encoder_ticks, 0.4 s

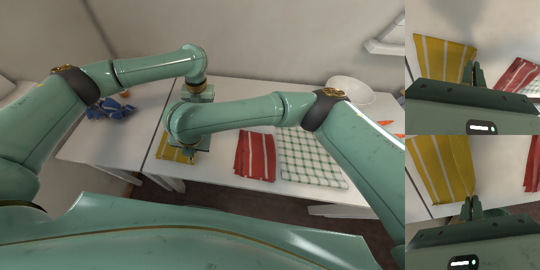R joints 85 1 -93 110 104 -116 149, 349 68 100, 16 2 -99, -2 -100 -2, 5. L joints 84 23 -83 90 112 -104 97, 511 65 99, -4 -10 -99, -2 -99 10, 5. Torso joints 266. Base. Head 8 60. Camera 163 10 528, 50 7 -87, 14 -99 0
3013,2055,987,3300,3227,729,3740,5,3009,2311,1109,3070,3326,860,3152,5,266,0,0,2048,2139,2730

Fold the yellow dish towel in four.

3021,2039,988,3284,3238,728,3740,7,3008,2330,1117,3081,3331,865,3142,2,266,0,0,2048,2140,2730
